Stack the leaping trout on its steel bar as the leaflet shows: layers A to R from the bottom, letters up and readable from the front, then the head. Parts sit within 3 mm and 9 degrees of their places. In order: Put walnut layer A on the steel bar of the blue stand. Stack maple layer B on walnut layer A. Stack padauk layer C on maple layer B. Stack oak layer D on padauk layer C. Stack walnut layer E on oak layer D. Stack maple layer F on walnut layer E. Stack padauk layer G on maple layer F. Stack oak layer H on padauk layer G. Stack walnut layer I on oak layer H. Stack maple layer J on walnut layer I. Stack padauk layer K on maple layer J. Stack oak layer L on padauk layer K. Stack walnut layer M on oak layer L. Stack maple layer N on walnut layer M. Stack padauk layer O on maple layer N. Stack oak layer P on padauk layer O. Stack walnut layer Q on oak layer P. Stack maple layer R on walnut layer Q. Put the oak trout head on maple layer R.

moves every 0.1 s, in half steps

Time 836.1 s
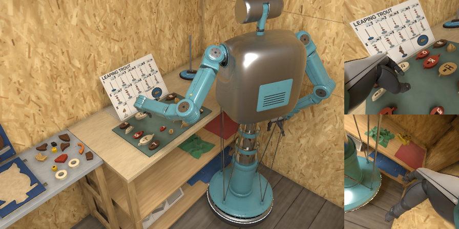C537 R659830623506596473439525575096t515488623i521606624m504606625e696719585 L450753581529592524564500423016t515475625i516432625m506456575e507696513

B489510547
B491509539
B494507529
B496504518
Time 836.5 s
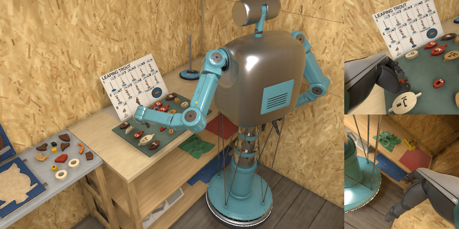C537 R651829625509596474431525568096t515488623i521606624m504606625e692719591 L448753560527592527572500430016t515475625i516432625m506456575e513696497

B498501507
hold
hold
hold
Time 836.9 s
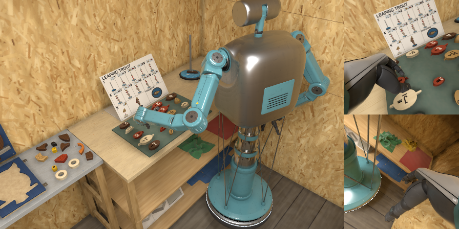C537 R651830625509596473431525568096t515488623i521606624m504606625e692719592 L449753559526593527572500431016t515475625i516432625m506456575e514696495

hold
hold
hold
L470502505500494500500
L436504511502488499500
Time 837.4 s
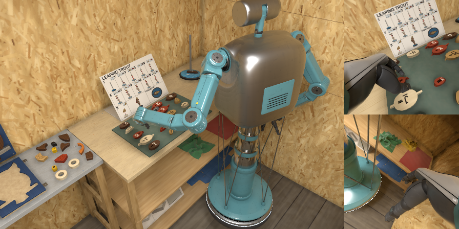C537 R651830625509596474431525568096t515488623i521606624m504606625e692719592 L447753560526593528573500432016t515475625i516432625m506456575e513697496

L407508516503484497500
L391510519503482497500
L398516517502482499500
L416524513501486502500
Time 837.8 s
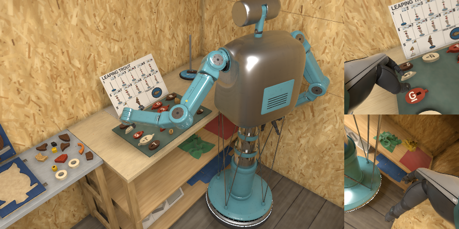C537 R651830625509596473431525568096t515488623i521606624m504606625e692719592 L426755564525591533581500441016t515475625i516432625m506456575e498698507

L440524508499492503500
L460520506499496503500
L480512504
L494504500500498500500
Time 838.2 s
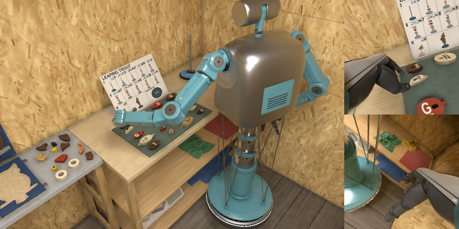C537 R651830625509596473431525568096t515488623i521606624m504606625e692719592 L416759565523591534583500444016t515475625i516432625m506456575e491700515

hold
L500500500
hold
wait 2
L503504503
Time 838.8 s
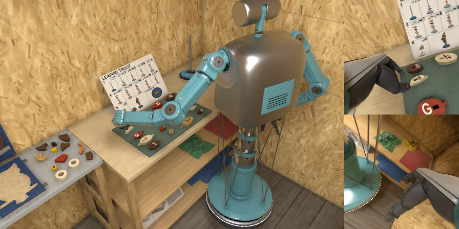C537 R651830625509596474431525568096t515488623i521606624m504606625e692719592 L416759565523591534583500445016t515475625i516432625m506456575e491700515

L505510511
L510518520
L515524527
L515526527
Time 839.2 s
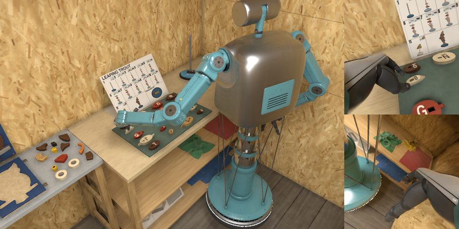C537 R651830625509596474431525568096t515488623i521606624m504606625e692719592 L418763569523591534583500445016t515475625i516432625m506456575e492702516

L513526523498500501500
L510524518
L508522512
L504516505
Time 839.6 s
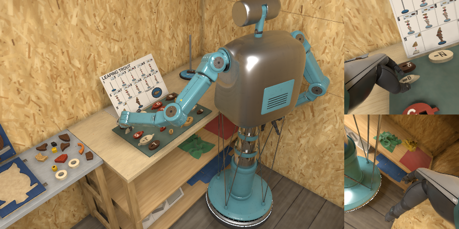C537 R651830625509596474431525568096t515488623i521606624m504606625e692719592 L421768573522592533583500445016t515475625i516432625m506456575e493704518

L503510501
L504508499
L507508496
L509504495
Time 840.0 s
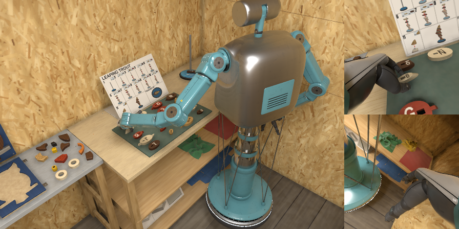C537 R651830625509596473431525568096t515488623i521606624m504606625e692719592 L421770573522592533583500445016t515475625i516432625m506456575e493705518

L509502495
L505502496
L499504498
L498506501
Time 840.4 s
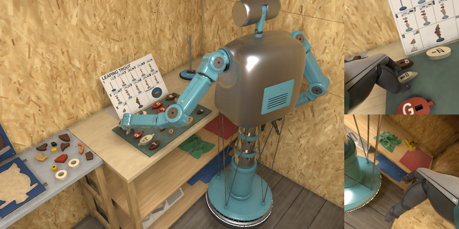C537 R651830625509596474431525568096t515488623i521606624m504606625e692719592 L422770572522591534583500445016t515475625i516432625m506456575e494705517

L500508500
L500508500
Lt500499499
Lt499499499
hold
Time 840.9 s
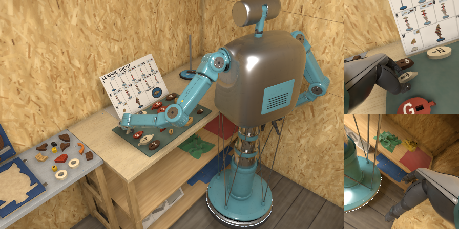C537 R651830625509596474431525568096t515488623i521606624m504606625e692719592 L422770572523592533583500445017t516476624i516432625m506456575e494705518

Lt499497500
L501504502t499496500i499503500
L501502502
L501502502t499495500
Lt499496500i500504500
Lt499496500
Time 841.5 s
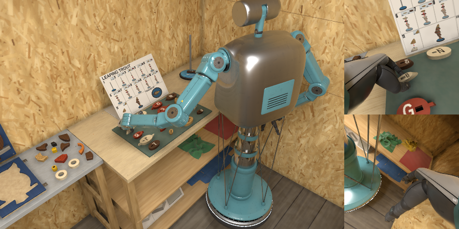C537 R651830625509596474431525568096t515488623i521606624m504606625e692719592 L422770572523592533583500445011t516472624i515435625m506456574e494705517

Lt499495500i500504500
L500502500t499495500i500504500
Lt499495500
Lt499497499i500502500
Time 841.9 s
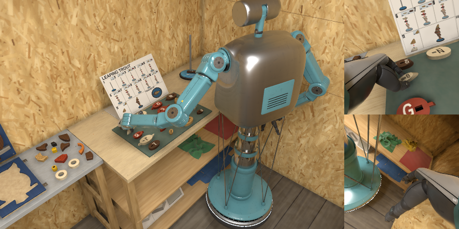C537 R651830625509596474431525568096t515488623i521606624m504606625e692719592 L422770572523592533583500445007t516470625i515438626m506456575e494705517

Lt500493498i501505498m500500497
Li501506498
L500500500t500492498i501507498m500500497e499494496
L500490500m500500497e497490490
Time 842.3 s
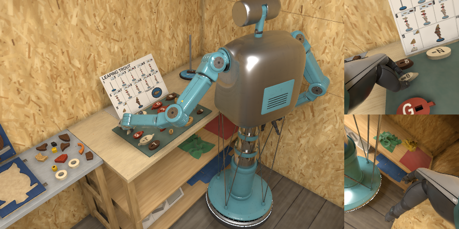C537 R651830625509596473431525568096t515488623i521606624m504606625e692719592 L423770572523592533583500445006t516469625i516439625m506456572e494705517

L498476501t500493498i501506499m500500497e500486485
L500454500t500495499i500504499m500500497e499478477
L500440500m500500497
L500448500t501495499
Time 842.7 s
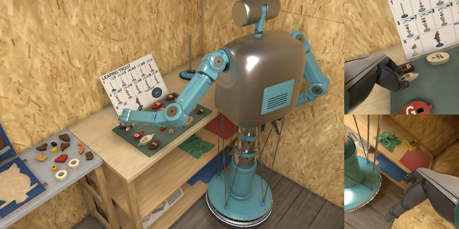C537 R651829625509596474431525568096t515488623i521606624m504606625e692719592 L422762572522592533583500445006t515469625i515439626m506456568e494701513

L500464500m500501500
L500482500
hold
hold
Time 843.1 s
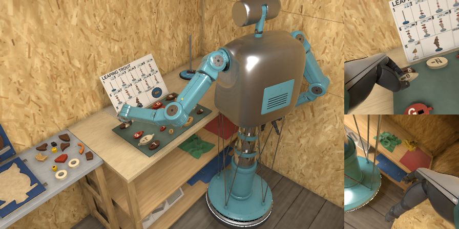C537 R651830625509596474431525568096t515488623i521606624m504606625e692719592 L422757572522592533583500445006t515469625i515439625m506456568e494698511

L493488513500506500500
L486472529500514500500
L474450558502528499500
L465434576500536500500
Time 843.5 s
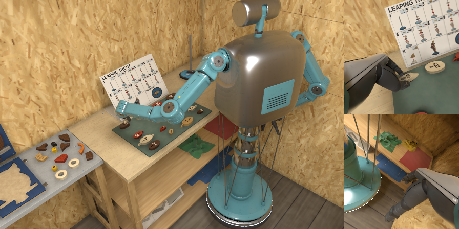C537 R651830625509596474431525568096t515488623i521606624m504606625e692719592 L421753576525591532579500439006t515469625i515439625m506456568e488696516

L466432571500534500500e426456567
L472444559500528500500e441454560
L476452551500526500500
L478446551500524500500
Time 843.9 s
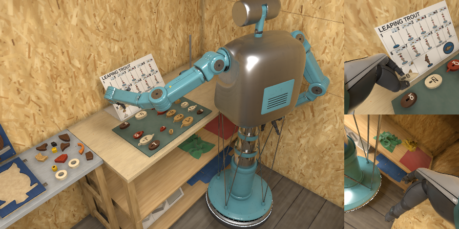C537 R651829625509596474431525568096t515488623i521606624m504606625e692719592 L414740591532591525562500422006t515469625i515439625m506456568e475687530

L485432555503524501500
L496418560503524501500
L513404557500518500500
L532392551500510500500
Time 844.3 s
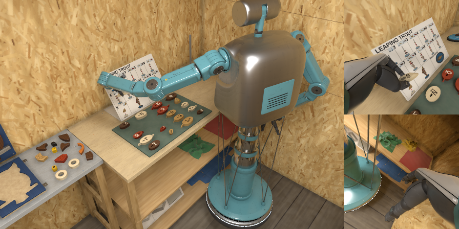C537 R651830625509596473431525568096t515488623i521606624m504606625e692719592 L413722604536591519546500411006t515469625i515439625m506456568e469681541

L548386546500506500500
L552384545502506499500
L549386543502506499500i501505499
L546394540502506499500t501494498i501506498m500500499
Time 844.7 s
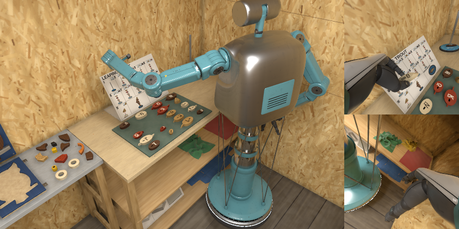C537 R651830625509596474431525568096t515488623i521606624m504606625e692719592 L424698613536592517542500409006t515469625i515438626m506456568e467673538

L537418531t501493498i501507498
L525446520t501492498m500499498
L511474509m500499498
L503492503t501493499i501506499
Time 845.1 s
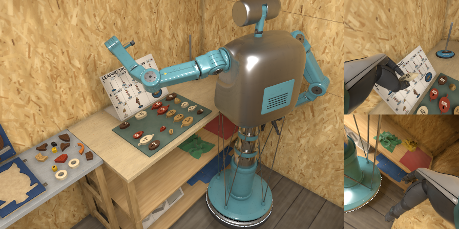C537 R651830625509596473431525568096t515488623i521606624m504606625e692719592 L429685617537591517541501409006t516468624i515439625m506456567e466670541

Lt501496499i501504499
Lm500501501
B500500499
Lm500500502 B502497493
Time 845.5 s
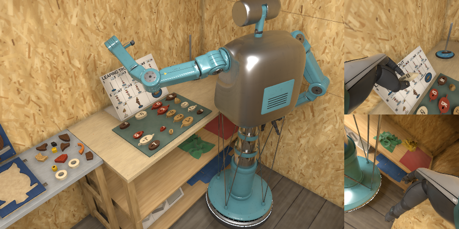C537 R651830625509596474431525568096t515488623i521606624m504606625e692719592 L430685618537591517541501409006t516469625i516439626m506456566e466670541

B507490480
B512482465
L504498507498502501500 B515476452
B518471442
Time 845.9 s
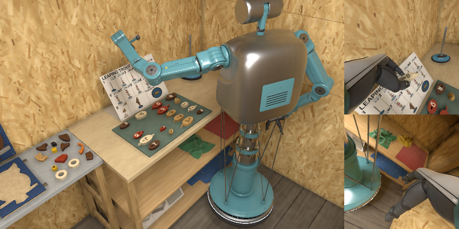C537 R661830626506596473438525574096t515488623i521606624m504606625e698719589 L439685641539591513531500405006t516469625i516438626m506456568e468670561

L500500500500500500500 B520467435
L500500500 B521465431
B521465431
B520467435
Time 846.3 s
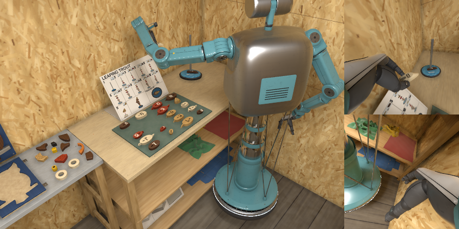C537 R681830627500596472454525585096t515488623i521606624m504606625e710719583 L468685687541591504510500401006t516469625i516438626m506456568e479671603

B518471442
B515477452
B511483464
B507490478
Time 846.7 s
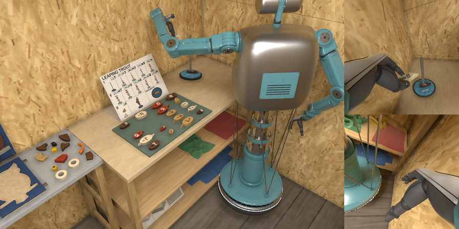C537 R695830624496596472467525591096t515488623i521606624m504606625e717719576 L492685715541591498496500400006t516469625i516438626m506456568e493670632

hold
hold
L513502521500510500500 B500500500
L536502548500520500500
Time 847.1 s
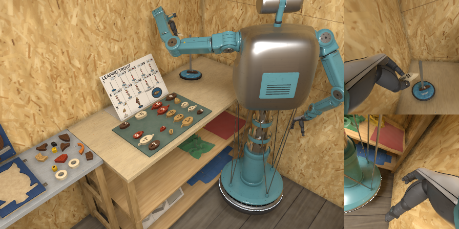C537 R696829623496596473469525592096t515488623i521606624m504606625e718719576 L497685720541591497491500400006t516469625i516438626m506456568e495671637

L547500559500522500500
L541500552500514500500
L538502549500508500500
L544504553500506500500
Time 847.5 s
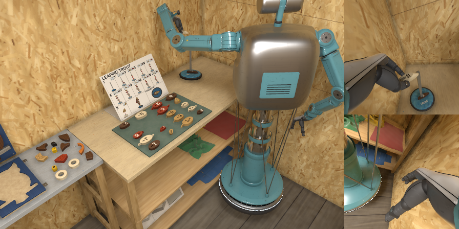C537 R697829623495596473469525592096t515488623i521606624m504606625e718719576 L507685731540591492479500402006t516469625i516438626m506456568e502672652

L538504549
L525504534501502502500
L510502514
L503500503
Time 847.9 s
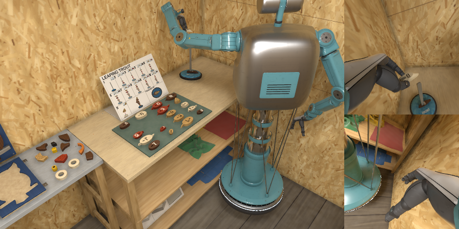C537 R697830624495596473469525592096t515488623i521606624m504606625e718719576 L513686739539591491477500403006t516469625i516438626m506456568e507672659

hold
hold
hold
hold
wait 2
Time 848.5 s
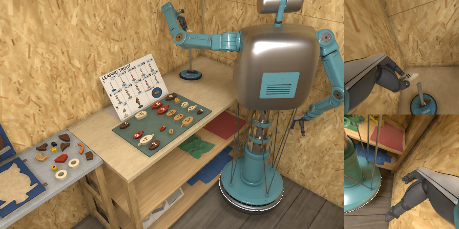C537 R697830623495596473469525592096t515488623i521606624m504606625e718719576 L513686739539591491477500403006t516469625i516438626m506456568e507672659

L506500494500502500500
L514502490500504500500
L522504483499508498500
L525504480499510498500
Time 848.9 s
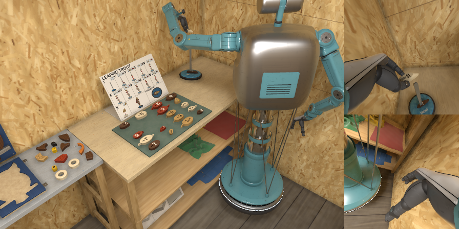C537 R697830623495596473469525592096t515488623i521606624m504606625e718719576 L515686738539591490475500403006t516469625i516438626m506456568e506673658

L525506480500510500500
L522508483500508500500
L515508489
L509510495500502500500
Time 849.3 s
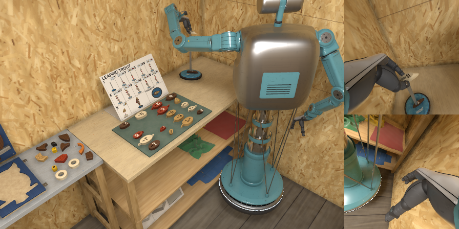C537 R697830623495596473469525592096t515488623i521606624m504606625e718719576 L520688733539591488469500405006t516469625i516438626m506456568e505676655

L504512499500502500500
L500512500
L500512500
L500512500
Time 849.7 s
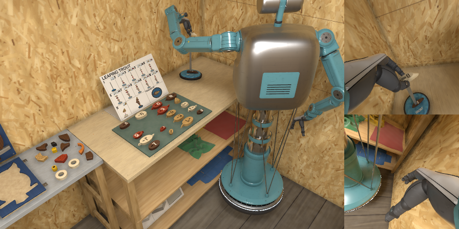C537 R697830624495596473469525592096t515488623i521606624m504606625e718719576 L520690733539591487468500405006t516469625i516438626m506456568e505677654

L500508500
hold
hold
hold
hold
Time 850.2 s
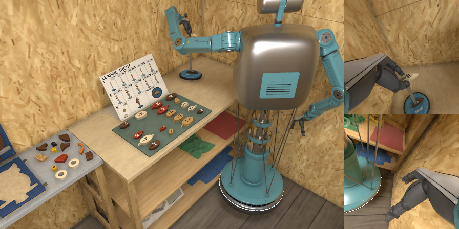C537 R697830623495596473469525592096t515488623i521606624m504606625e718719576 L520691733539591487468500405006t516469625i516439626m506456568e505678654

L500506500
L500516500
L500530500
L500542500
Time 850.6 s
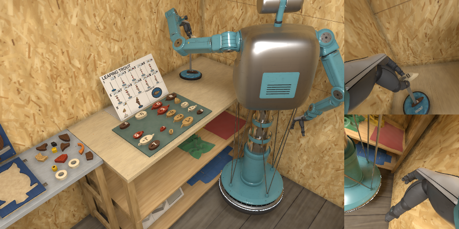C537 R697830623495596473469525592096t515488623i521606624m504606625e718719576 L520696733539591487468500405006t516469625i516439626m506456568e505679653

L500560500
L500576500
L500588500
L500592500
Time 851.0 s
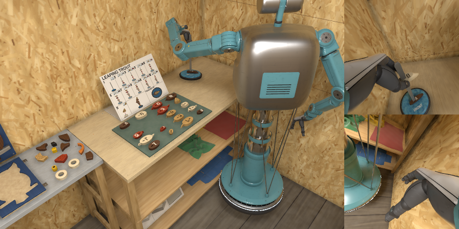C537 R697830623495596473469525592096t515488623i521606624m504606625e718719576 L520712733539591487468500405006t516469625i516439625m506456568e505685650

L500592500
L500592500
L500592500
L500592500
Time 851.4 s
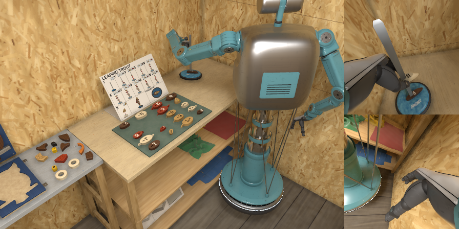C537 R697830623495596473469525592096t515488623i521606624m504606625e718719576 L520732733539591487468500405006t516469625i516439626m506456568e508693648

L500592500
L500590500
L500590500
L500584500t500494499i500506499
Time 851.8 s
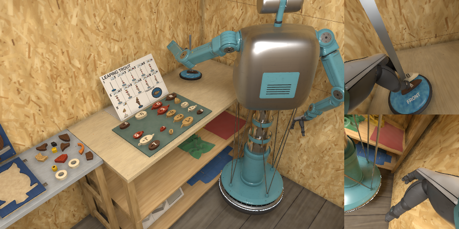C537 R697830623495596473469525592096t515488623i521606624m504606625e718719576 L520749733539591487468500405006t516469625i516439626m506456568e513699650

L500568500i500506498
L500550500t500493499i500507498m500500499
L500530500t501493498i501508498m500500498
L500516500t501494499i501505499
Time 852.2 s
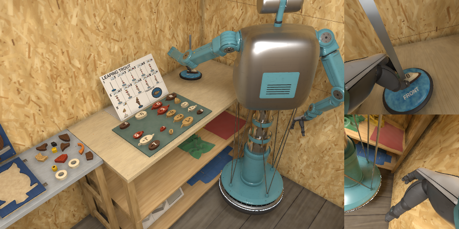C537 R697830624495596473469525592096t515488623i521606624m504606625e718719576 L520761733539591487468500405006t516469625i515439626m506456567e518701654

L500506500t501495499m500501500
Lt500495499
Lm500500501
Lt500494498
Lt500495499i500504499
Lt500498500i500501500
L500500500t500501500i500499500
Lt500501500i500499500
Lt500502500i500498500
Lt500503500i500498500
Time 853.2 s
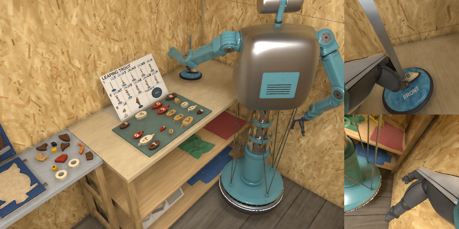C537 R697830624495596473469525592096t515488623i521606624m504606625e718719576 L520761733539591487468500405009t516471625i516437626m506456567e518701654

Lt500505500i500495500m500501501
Lt500506500i500493500m500501503
Lt499504499m500501504
hold
